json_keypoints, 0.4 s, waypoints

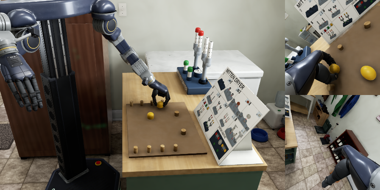R 464 -362 370, 0 0 -100, 100 0 0, 96, tips 15 -12 123, 21 106 124, 4 106 125, -13 107 122, -28 104 102. L 395 321 45, 0 0 -100, -69 -72 0, 27, tips 15 -25 125, 24 -68 126, 7 -68 125, -10 -41 58, -21 -40 53. Base. Camera 1194 -587 756, -63 61 -48, 69 72 1
{"right": {"points": [464.5, -362.1, 490.2, 406.2, -362.0, 370.4, 522.2, -362.0, 370.1], "thumb": [15.0, -12.0, 123.1], "index": [21.1, 105.7, 124.2], "middle": [4.0, 106.3, 125.3], "ring": [-12.5, 106.7, 121.6], "little": [-28.1, 104.4, 102.2]}, "left": {"points": [395.0, 321.1, 164.9, 378.9, 304.1, 44.9, 411.6, 338.2, 45.0], "thumb": [14.8, -25.5, 124.5], "index": [23.5, -67.9, 125.6], "middle": [6.6, -67.6, 125.2], "ring": [-9.7, -40.6, 58.1], "little": [-21.2, -40.2, 52.6]}, "base": [0.0, 0.0, 0.000]}

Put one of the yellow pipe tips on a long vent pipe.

{"right": {"points": [464.2, -362.1, 490.3, 406.0, -362.0, 370.4, 522.0, -361.9, 370.3]}, "left": {"points": [394.6, 335.5, 224.9, 383.6, 323.4, 104.9, 406.2, 347.1, 104.9], "thumb": [15.8, -36.0, 122.4], "index": [22.7, -61.6, 124.0], "middle": [6.1, -64.0, 123.6], "ring": [-9.7, -41.5, 56.8], "little": [-20.8, -40.1, 52.7]}, "base": [0.0, 0.0, -0.001]}
